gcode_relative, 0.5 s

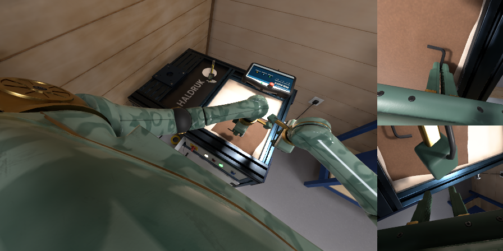R 479 -149 1022, 42 0 -91, 91 -2 42, 33. L 455 0 945, -1 1 -100, -100 6 1, 5. Base. Head 34 60. Camera 79 37 1519, 41 28 -87, 57 -82 0

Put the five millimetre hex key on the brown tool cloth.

T2 G91 G1 X7.4 Y-10.8 Z-22.8 A0.0 B-0.1 C-1.3 S0.0
